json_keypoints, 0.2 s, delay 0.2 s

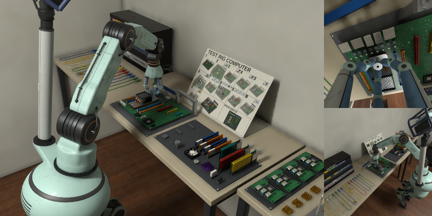R 483 264 59, 0 0 -100, -73 -68 0, 18, tips 0 -17 146, 15 8 147, -15 8 147. Base. Camera -385 -991 891, 50 69 -52, 81 -59 0
{"arm": {"points": [482.8, 263.7, 179.4, 496.4, 276.9, 59.4, 468.7, 250.9, 59.4], "thumb": [0.0, -17.2, 146.1], "index": [14.5, 8.3, 146.5], "middle": [-14.8, 8.5, 146.9]}, "base": [0.0, 0.0, 0.000]}

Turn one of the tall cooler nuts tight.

{"arm": {"points": [483.0, 263.5, 179.9, 498.1, 278.5, 59.9, 467.6, 248.9, 59.9], "thumb": [0.0, -19.9, 146.0], "index": [17.3, 9.2, 146.4], "middle": [-16.7, 9.2, 146.7]}, "base": [-0.1, 0.2, 0.000]}
